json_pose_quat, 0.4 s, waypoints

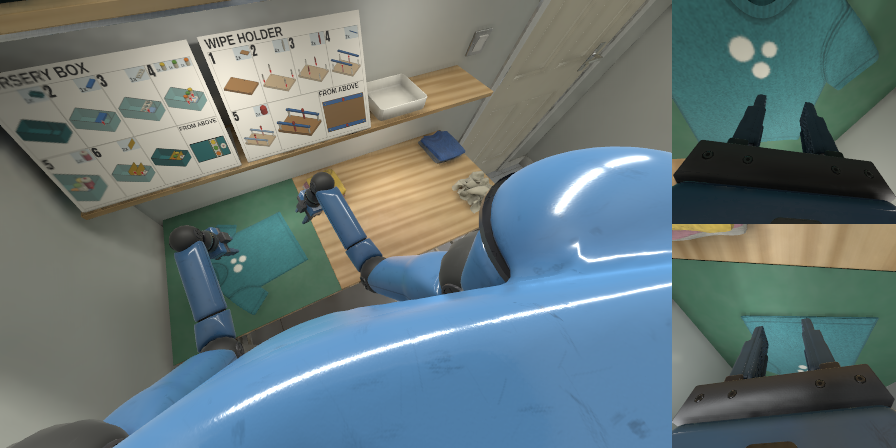R 569 -97 105, 22 34 -92, -95 -14 -27, 43. L 555 189 100, 27 -21 -94, 96 14 24, 44. Base. Camera 91 -25 856, 45 -20 -87, -41 -91 0
{"right": {"position": [0.569, -0.097, 0.105], "rotation": [0.203, -0.753, 0.625, 0.026], "gripper": 0.043}, "left": {"position": [0.555, 0.189, 0.100], "rotation": [0.172, 0.657, 0.734, 0.012], "gripper": 0.044}, "base": [0.000, 0.000, 0.000]}

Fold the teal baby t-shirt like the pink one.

{"right": {"position": [0.569, -0.098, 0.104]}, "left": {"position": [0.555, 0.188, 0.100]}, "base": [0.000, 0.060, 0.000]}
